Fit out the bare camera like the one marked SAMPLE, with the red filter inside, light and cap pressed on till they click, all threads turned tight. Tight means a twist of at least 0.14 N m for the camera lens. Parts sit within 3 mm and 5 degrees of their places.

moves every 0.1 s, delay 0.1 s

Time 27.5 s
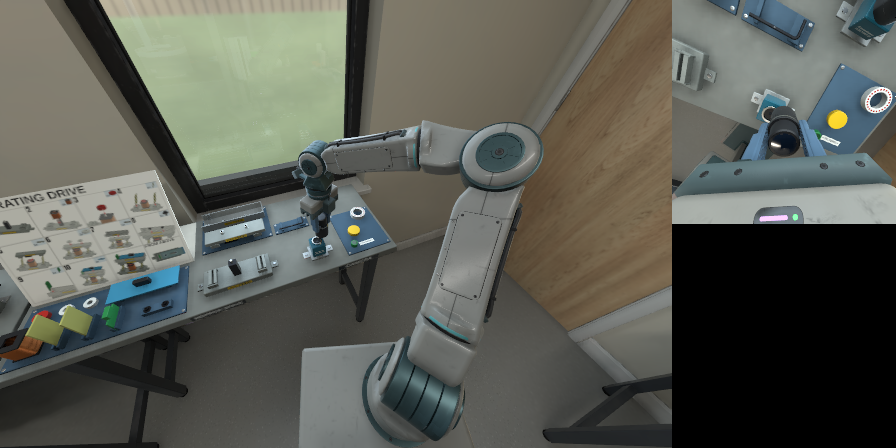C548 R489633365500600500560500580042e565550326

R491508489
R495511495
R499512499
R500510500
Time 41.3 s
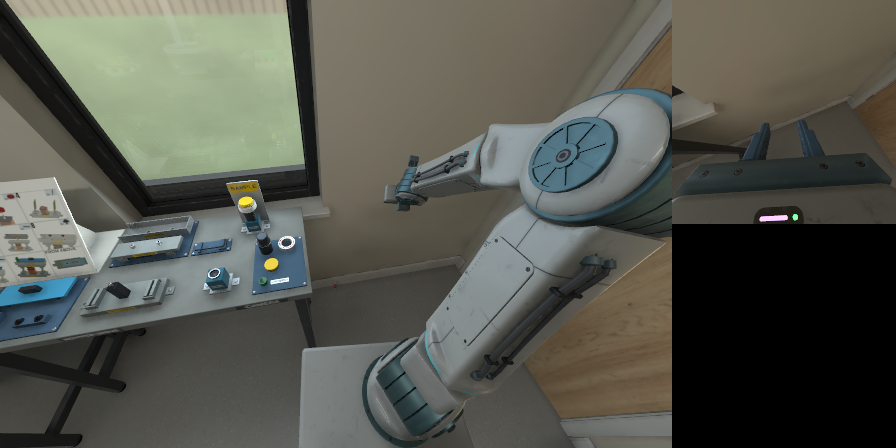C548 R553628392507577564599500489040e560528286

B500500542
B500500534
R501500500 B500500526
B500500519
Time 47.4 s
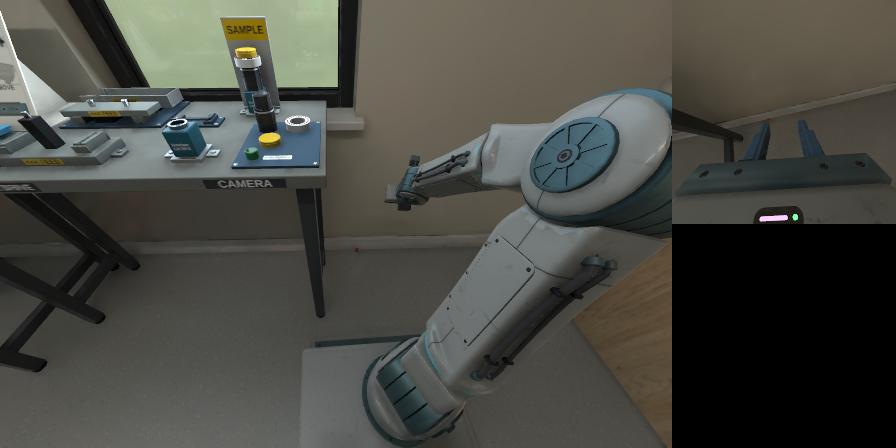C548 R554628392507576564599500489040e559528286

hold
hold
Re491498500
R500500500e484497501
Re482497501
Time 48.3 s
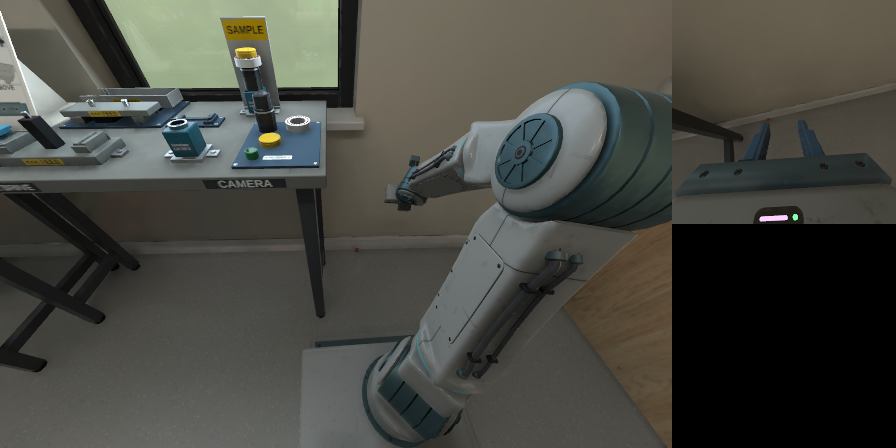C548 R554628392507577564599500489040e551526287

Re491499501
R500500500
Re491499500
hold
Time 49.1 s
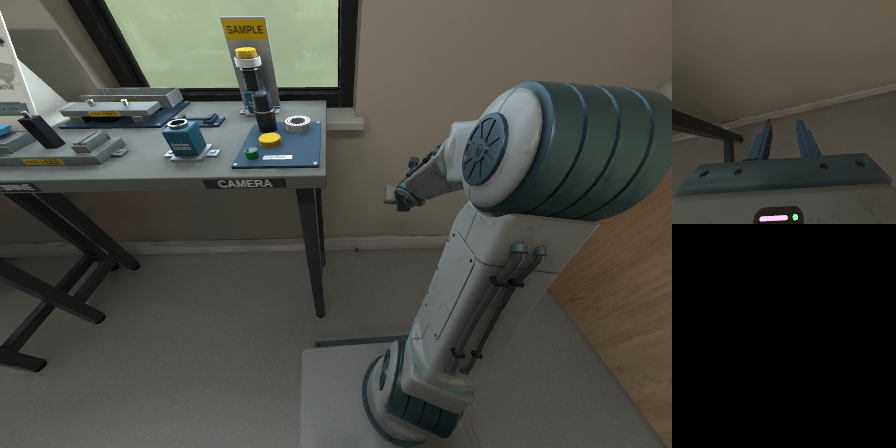C548 R553631393507576564599500489034e545526289

R496520506500499500500e479506522
R494528509501499500500e476511530
R494536512
R490543514502499500500
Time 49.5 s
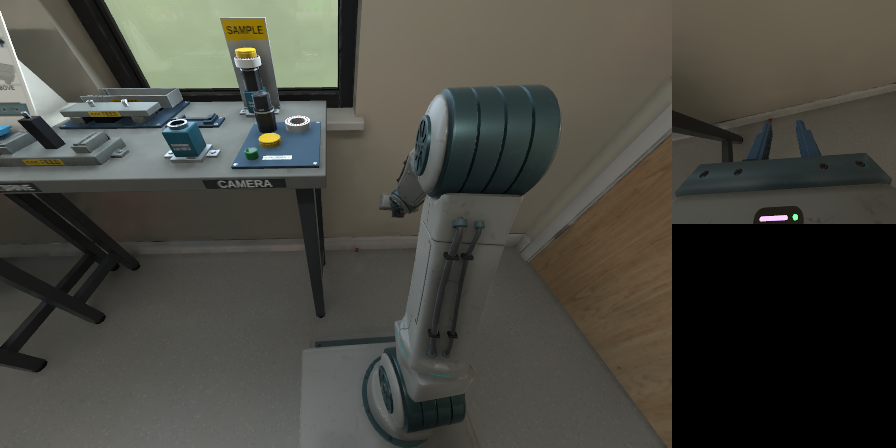C548 R551641396507576565599500490034e536529298

R491548516
R490552516
R489552516501499499500
R489551516502499499500
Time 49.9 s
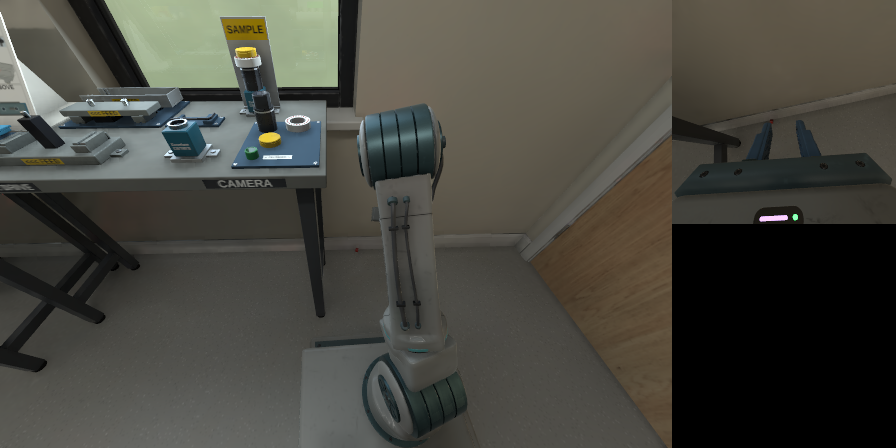C548 R547660402506575566600500490034e523540317

R489552516502499500500
R489551516502499500500e481546538
R488552516
R489552516501499500500
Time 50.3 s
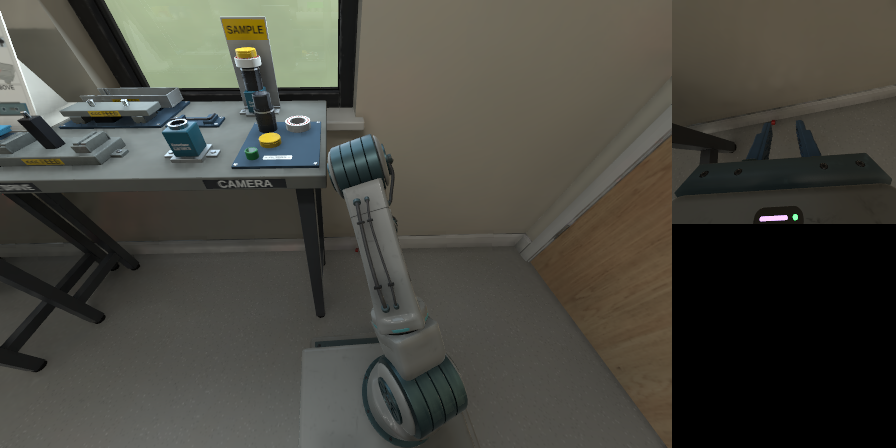C548 R543682408506574568600500492034e513559334

R489554516501499500500
R498500502500500500500 B500500501
R496500502
hold
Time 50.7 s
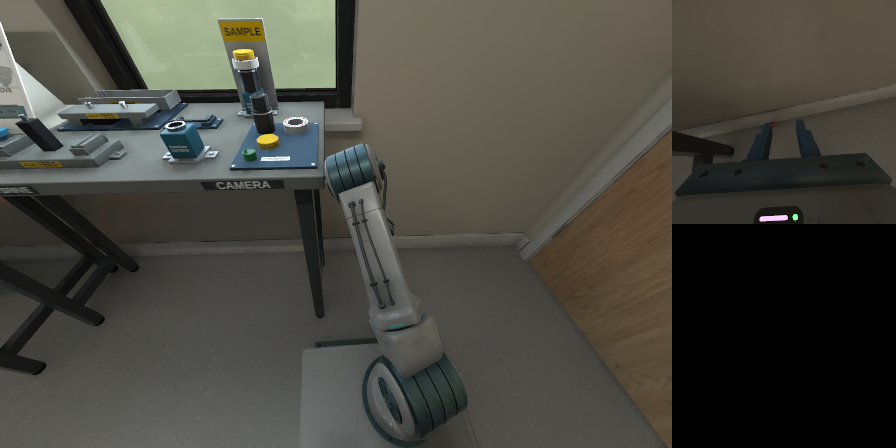C548 R542685411506573569600501491034e511565339

R496501499500499499500
hold
R499501500500500500500 B500500500
Re506498501
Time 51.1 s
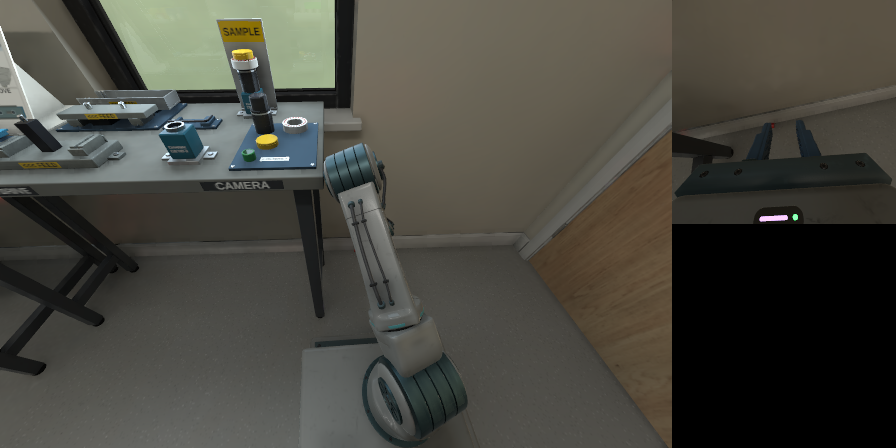C548 R542685411506572569600500491034e510565339

hold
Re509496500
hold
R502499500
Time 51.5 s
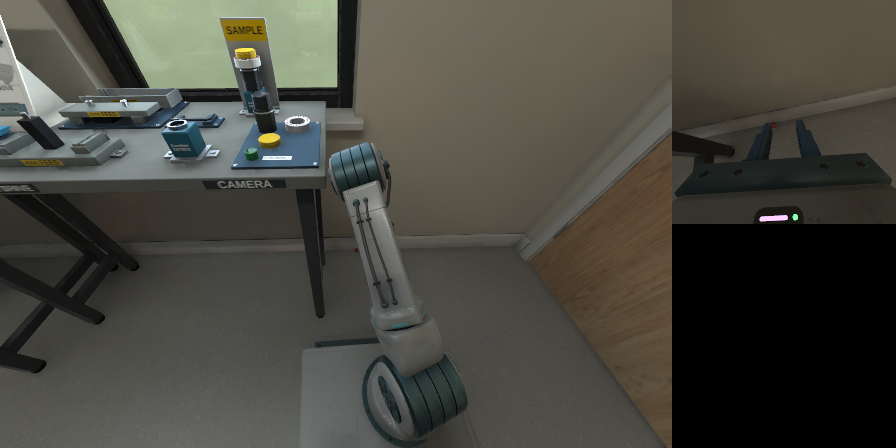C548 R542685411506572569600500491034e513564339

R502500500
hold
R499500500 B500500500
hold
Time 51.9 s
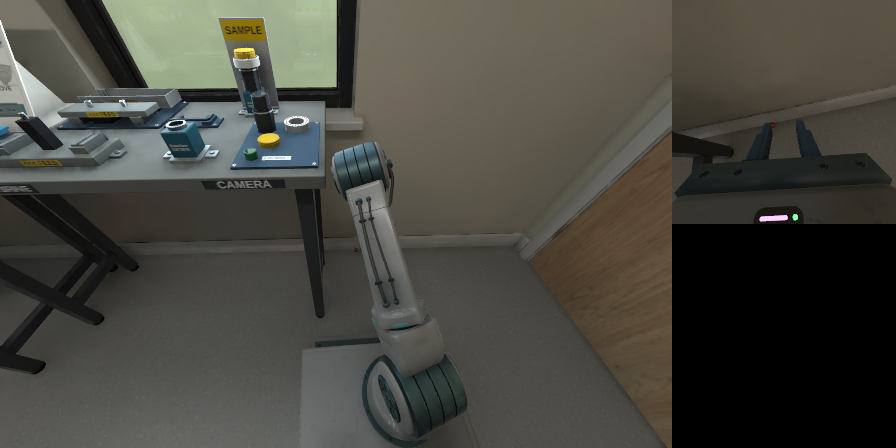C548 R543685411506573569600500491034e514563339

R498501500500501502500
R499502501500503504500
R499503501501505505500
R498505502501507506500e498504503
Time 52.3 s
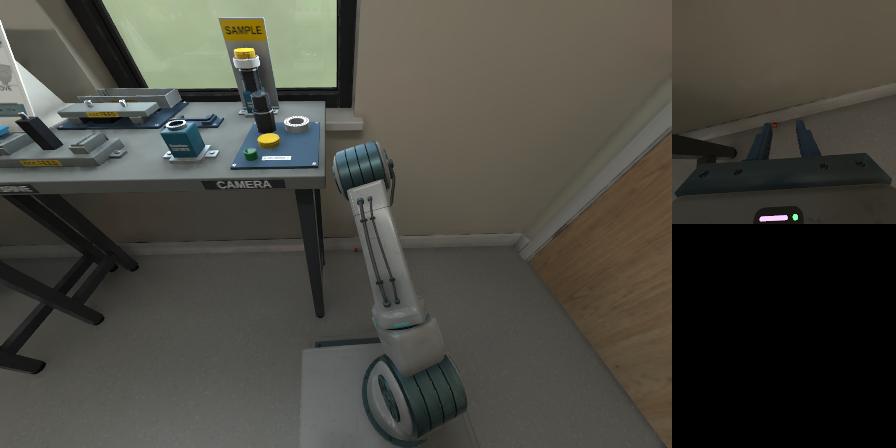C548 R542685411505573569599504488034e515563339

R497507502500508508500e498506503
R498507503501509510500e501505504
R498507502501511512500e503506505
R497509502501513514500e503506505
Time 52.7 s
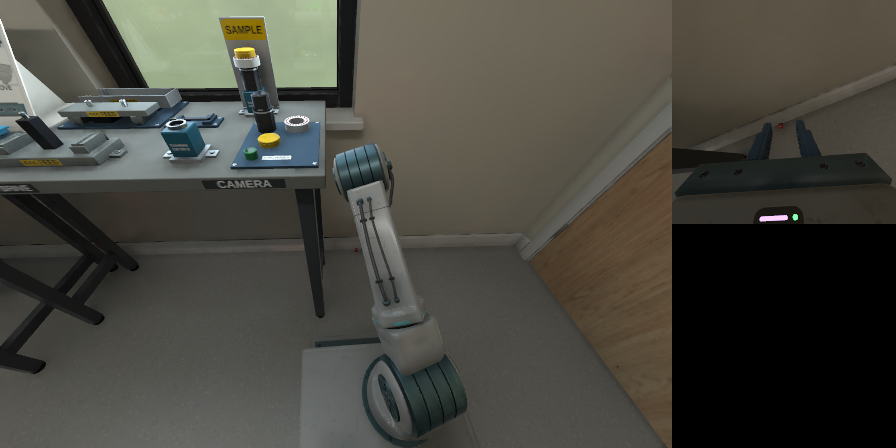C548 R541688412505573569596516476034e515565340

R497510503501514515500e504507506
R497511503501515516500e504508506
R496511504501517518500e505509507
R495513504501519520500e505510507
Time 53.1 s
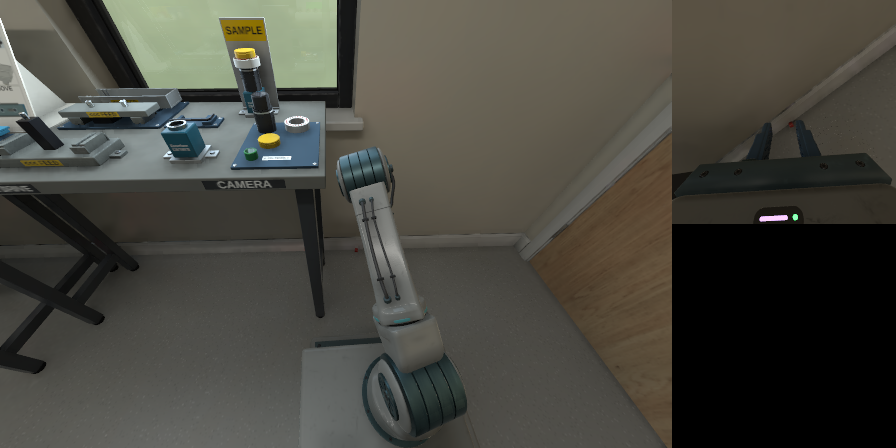C548 R540692413504573568583536458034e516568343

R495514504501520521500e506510508
R495515503501521522500e506511508
R494515503501522524500e506512508
R495516503501523525500e507512508
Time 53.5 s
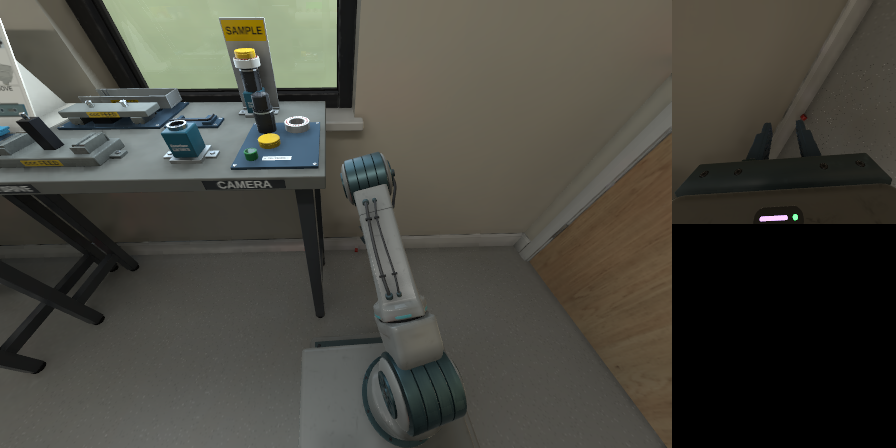C548 R538698414502573568553557437034e519572346

R494517504500525526500e508513508
R494517504500526527500e509513508
R494517504500527529500e509513508
R493517503500528530500e509514508
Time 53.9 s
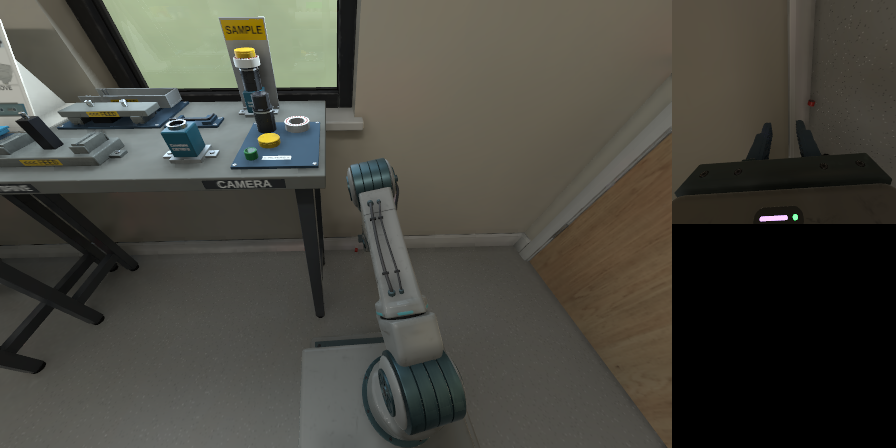C548 R535705416500573568503568427034e522578349

R494518503500529530500e510515508
R493518503500530531500e511515508
R494518503500531532500e511516508
R494518504500532532500e511516507
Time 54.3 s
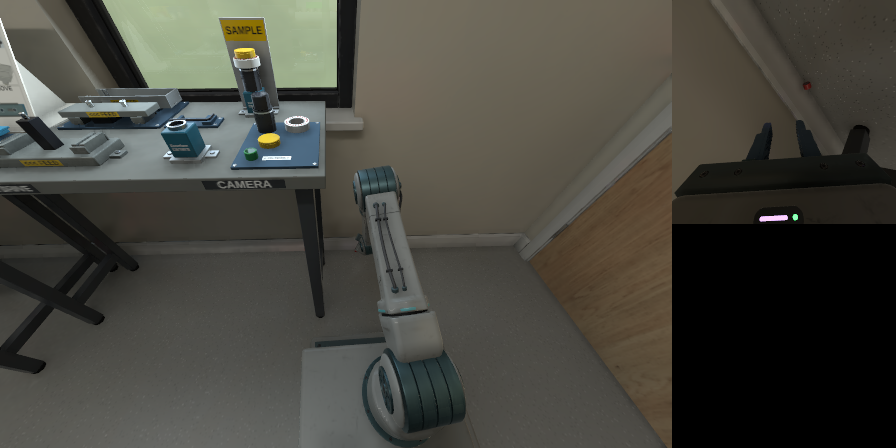C548 R533712417497573569446556438034e526584353

R494518503499532533500e512517507
R494517503499532534500e513516506
R494517503499533534500e513516506
R494517503499533534500e513516505
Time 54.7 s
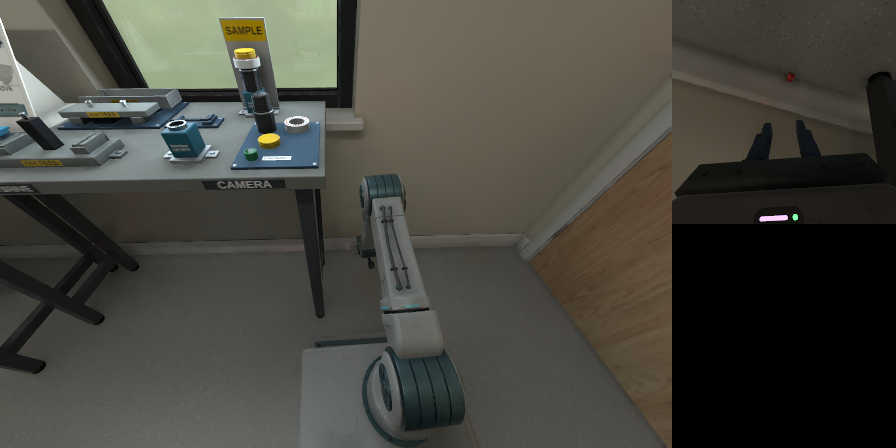C548 R530720418496572569406520474034e530590355

R495516503499534534500e513517505
R495516503499534534500e513516504
R496515503499534534500e514517504
R496515503500533534500e514518504
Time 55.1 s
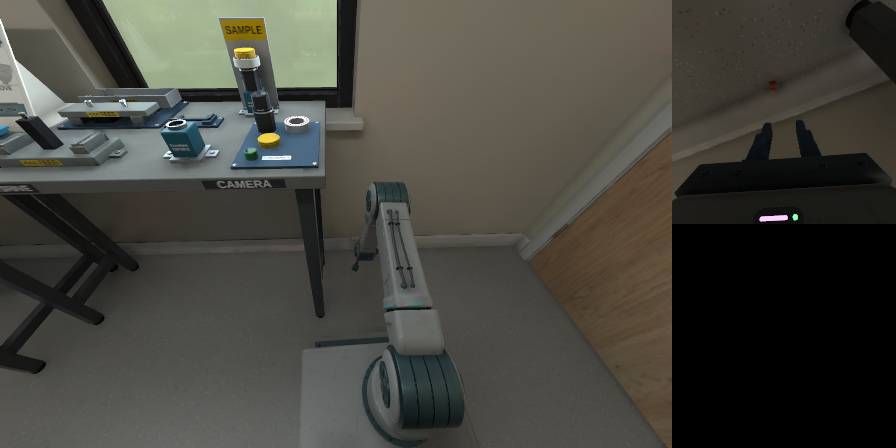C548 R527726420496572569406473522034e535597358

R497514503500533534500e513517503
R497513503499533534500e514515502
R498513503499533533500e512517502
R499511504500532532500e513514501
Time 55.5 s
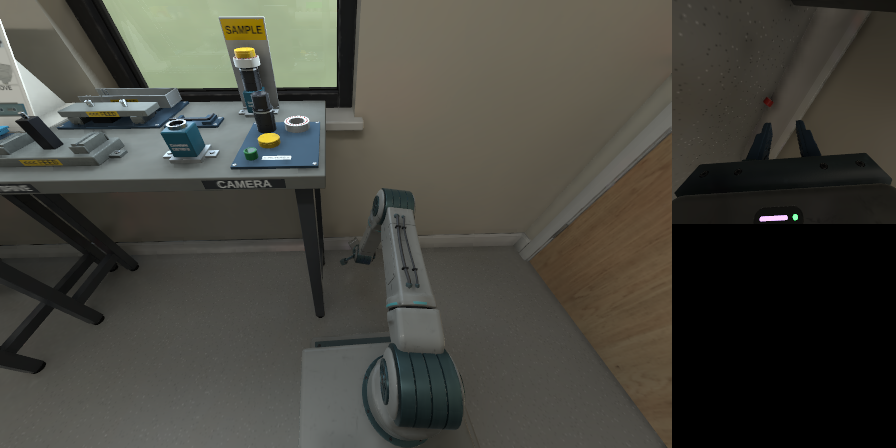C548 R526732421495571570449438559034e541604359

R499512503500531532500e512516501
R499510503500531531500e513513500
R499510503500530530500e511514500
R501509503500529529500e510514500
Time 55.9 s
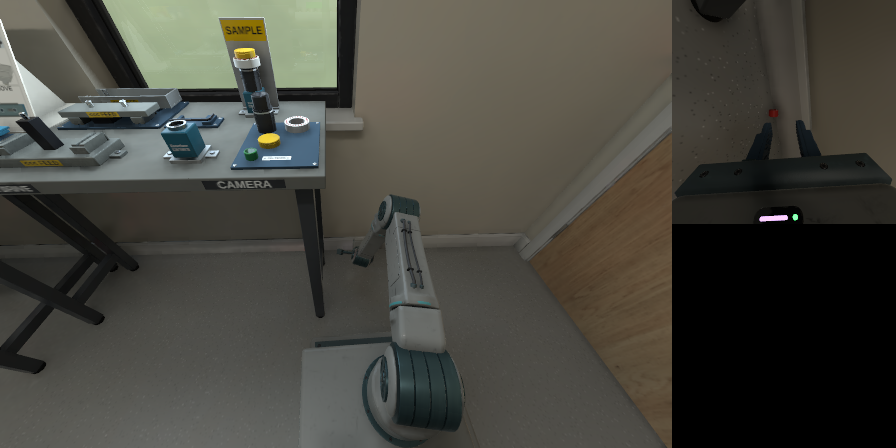C548 R525737422497570571510429570034e546611359

R501509503500527528500e512512499
R501507503500526526500e512512499
R502508502500526525500e510512499
R502507503501524524500e509510498
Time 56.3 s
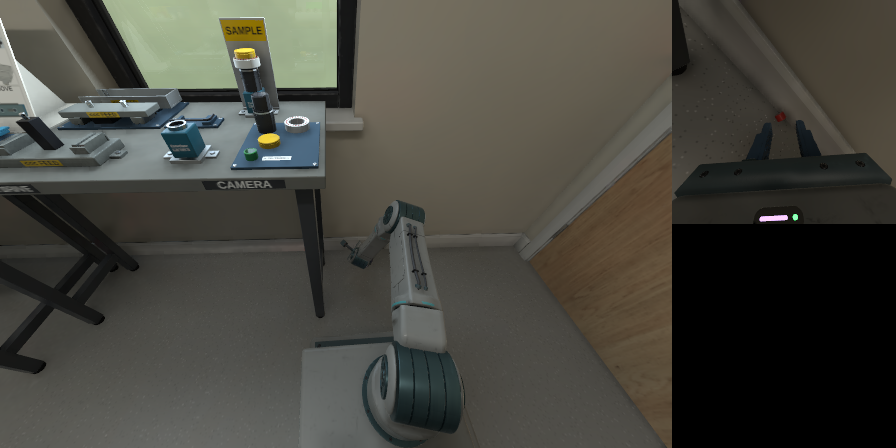C548 R526740424498570572560444556034e550616359

R502506502501523522500e507511499
R502505502500521521500e507509499
R502505502500519519500e509508498
R503505502501518517500e508508498
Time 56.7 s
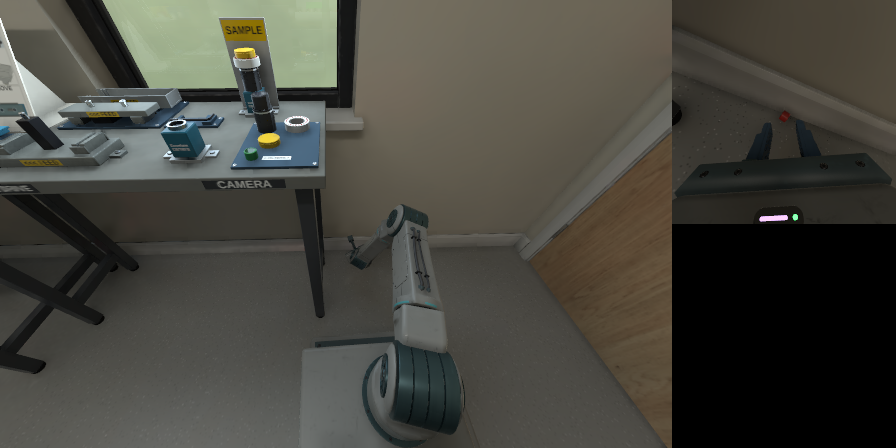C548 R527742425500570572589467531034e553620359

R502504502501517515500e507508498
R501504501501514514500e504507499
R502502502501512512500e504505499
R502503501500510510500
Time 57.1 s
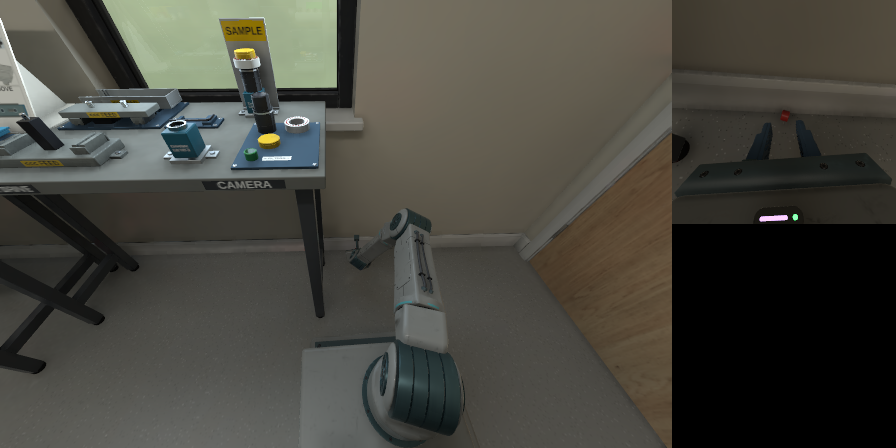C548 R527744425502569572599488510034e556624358

R502502501500509508500e503503499
R501502500500507507500
R500501500501505505500
hold
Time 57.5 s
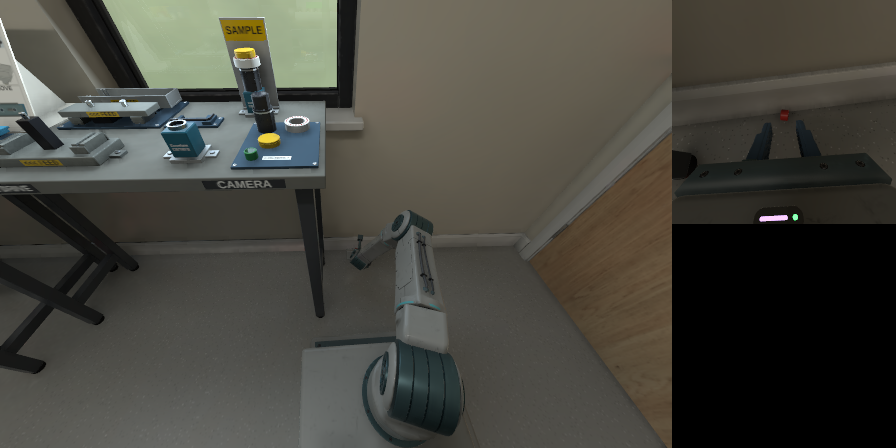C548 R528745426502570572600499498034e558625358

R500500500500501501500
hold
hold
R500510507500501499495
R501521514500502499500e484522501
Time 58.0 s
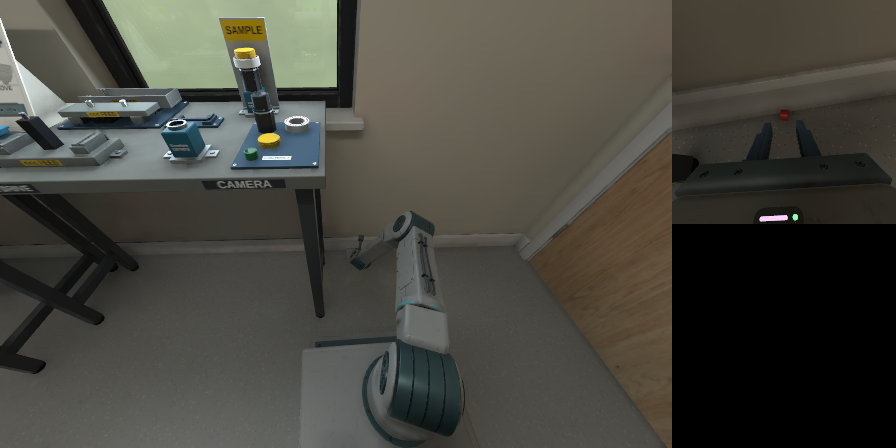C548 R528745426503570572600500496034e559626357

R500527518500503500500
R500524518500503500500
R500521517
R501516515
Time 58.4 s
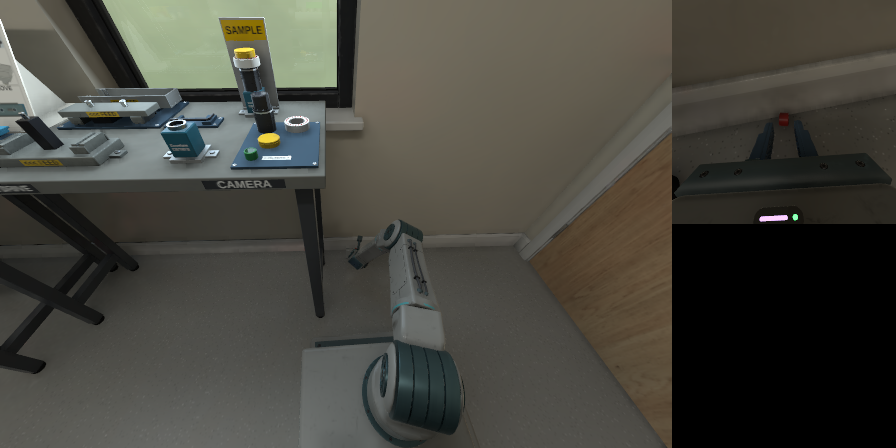C548 R528755432506570572600500492029e552636357

R501511512
R501507507
R501503504
R500501501
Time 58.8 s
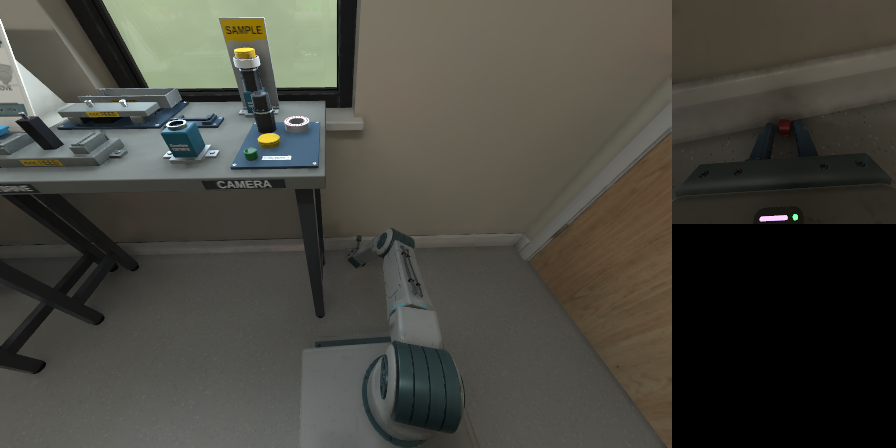C548 R528760437506570571600500492029e549643356

hold
R500500500500500500471
R500500500
hold
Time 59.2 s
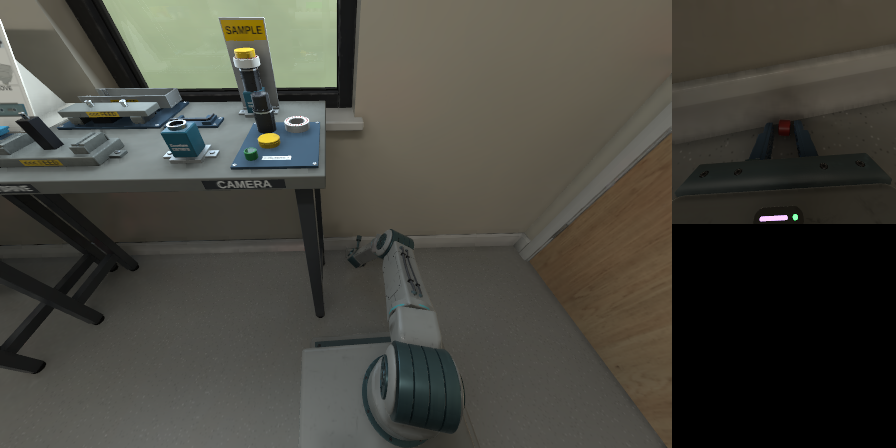C548 R528760438506570571600499492017e549644356

hold
hold
hold
R499486492
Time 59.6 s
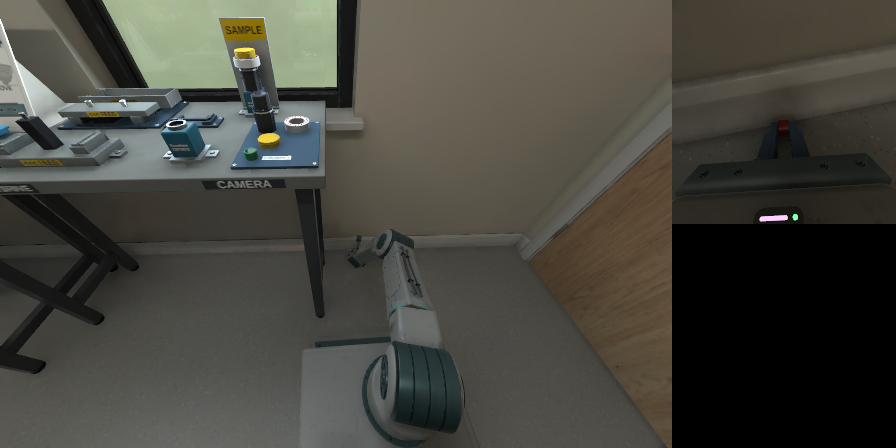C548 R528760438506570572600499492015e549644356

R499471483
R499463481
R498470482
R499481489
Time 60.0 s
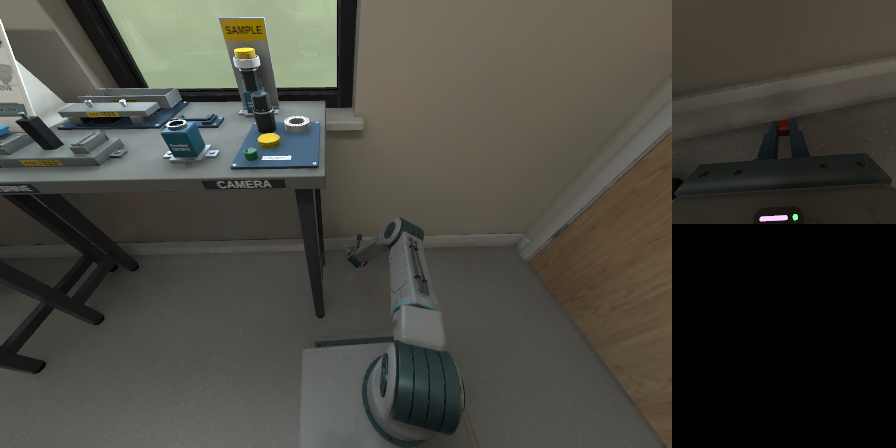C548 R528750431506570572600500492015e553633358

hold
hold
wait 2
R500498500
R500495500e497494501
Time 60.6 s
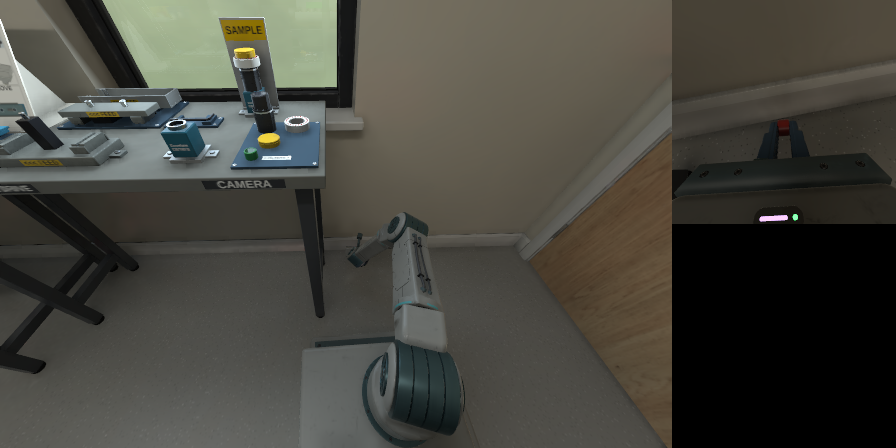C548 R528746430506570571600500492015e555628358

R500491500e497491501
R500487500e498488500
R500484500e500485500
R500481501e500482500
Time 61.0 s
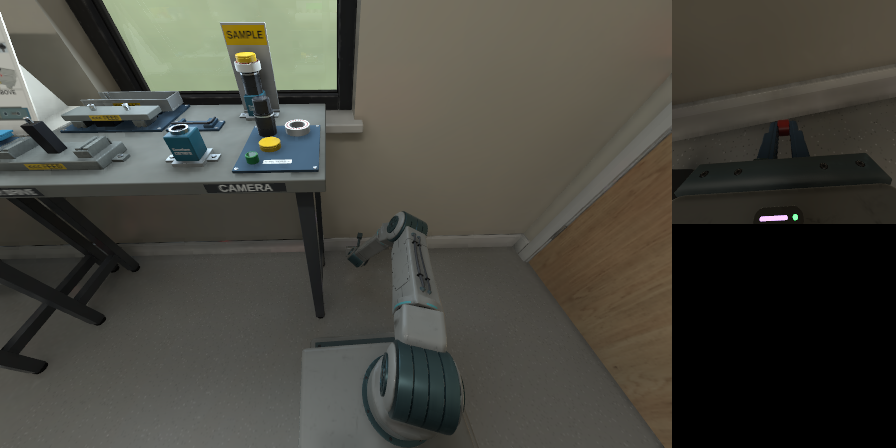C548 R528746429506570571600499492015e554627358

R500479500e500479500
R500474500e500475500
R500473500e500473500
R500471500e501472500
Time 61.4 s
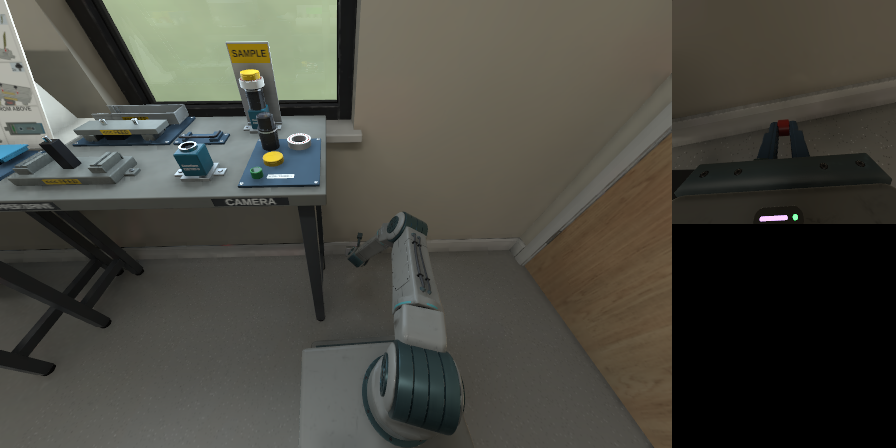C548 R528746430506570571600500492015e554627358

R500473500e500473500
R500475500e500475500
R500476500e500476500
R500476500e500476500
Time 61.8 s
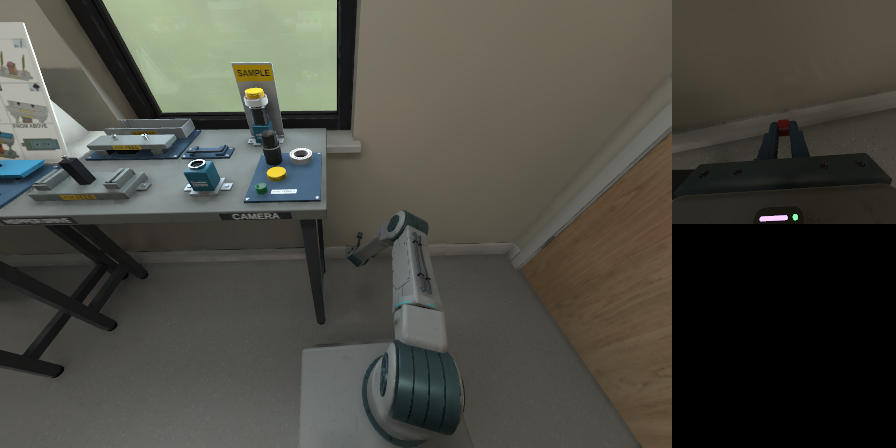C548 R528745430506570571600499492015e555626358

R500477500e500477500
R500479500e500479500
R500479500e500480500
R500478500e500478500
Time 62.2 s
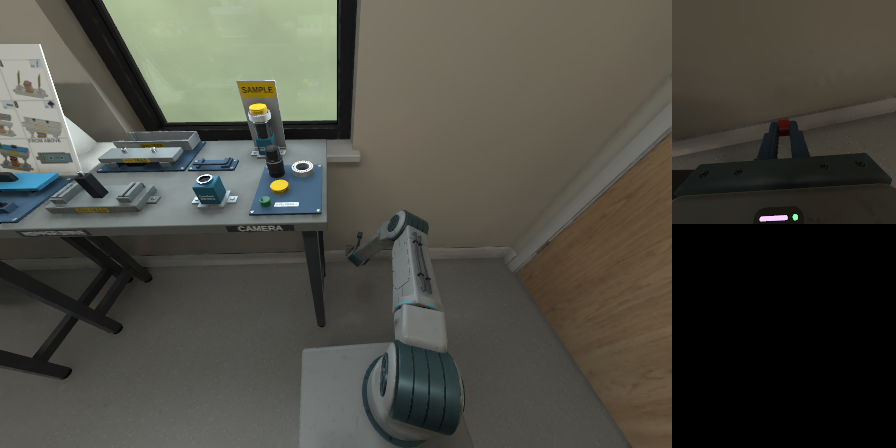C548 R528745430506570571600500492015e555626358

R500478500e500478500
R500479499e500479500
R500478499e500478500
R500477500e500478500
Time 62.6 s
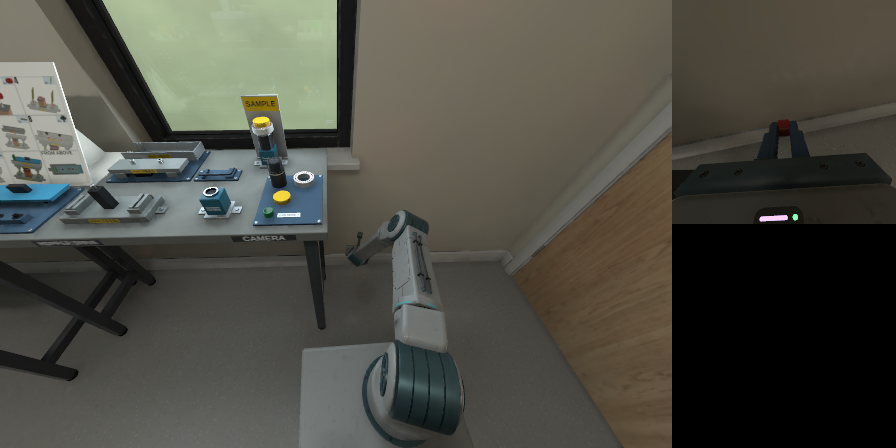C548 R528745430506570571600499492015e555626358

R500477500e499477500
R500476500e500476500
R500475500e500475500
R500476500e500477500
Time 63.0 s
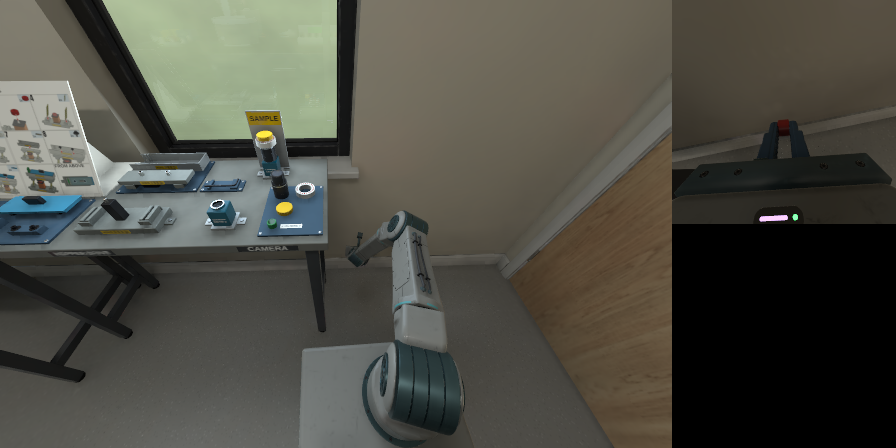C548 R528745429506570571600500492015e555626358

R500477500e499477500
R500477500e500477500
R500476500e500477500
R500476500e500477500
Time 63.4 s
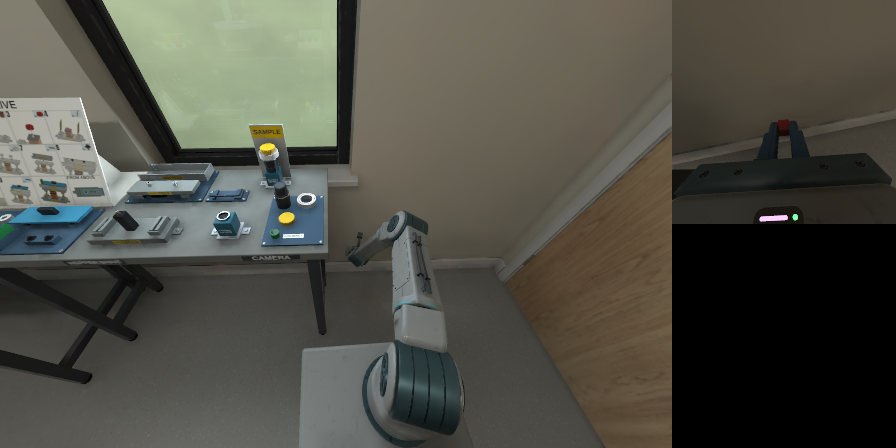C548 R528745430506570571600500492015e555626358

R500476500e500477500
R500476500e500476500
R500477500e500477500
R500478500e499478500
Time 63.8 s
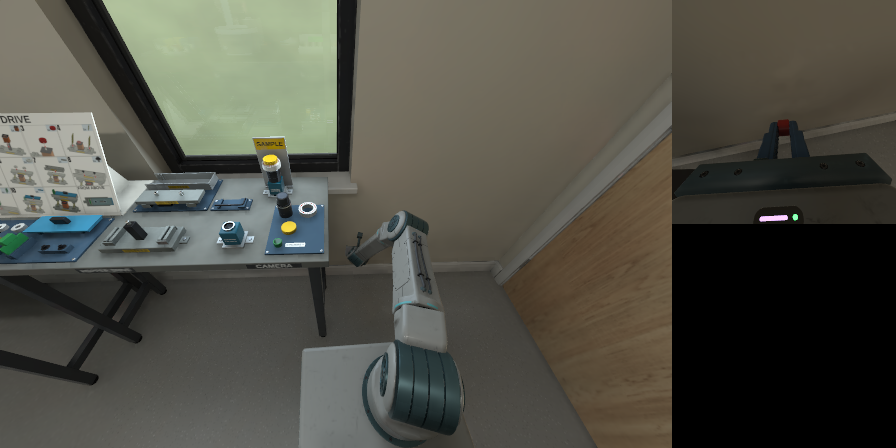C548 R528745429506570571600500492015e555626358

R500477500e500477500
R500476500e500477500
R500475500e500476500
R500476500e500476500
